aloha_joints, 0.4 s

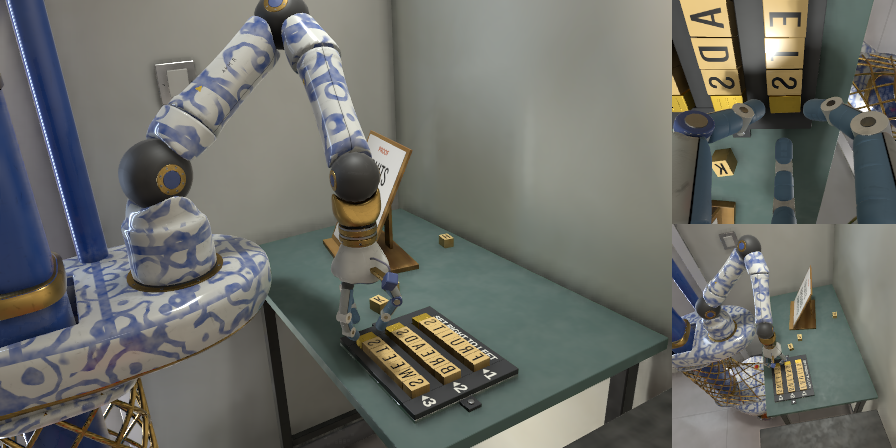R joints -16 48 -62 135 70 44 111, 310 -194 47, -1 0 -100, -86 50 1, 40, tips 0 -28 147, 24 14 146, -24 14 147. Torso joints 530. Base. Camera -47 -863 523, 40 84 -36, 88 -46 -8
[-0.284, 0.837, -1.084, 2.361, 1.224, 0.760, 1.936, 0.28, 0.000, -0.028, 0.147, 0.024, 0.014, 0.146, -0.024, 0.014, 0.147, 0.530, 0.000, 0.000, 0.000]

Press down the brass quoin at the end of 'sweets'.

[-0.270, 0.836, -1.080, 2.357, 1.228, 0.761, 1.925, 0.21, 0.000, -0.023, 0.147, 0.020, 0.011, 0.146, -0.020, 0.012, 0.147, 0.530, 0.000, 0.000, 0.000]
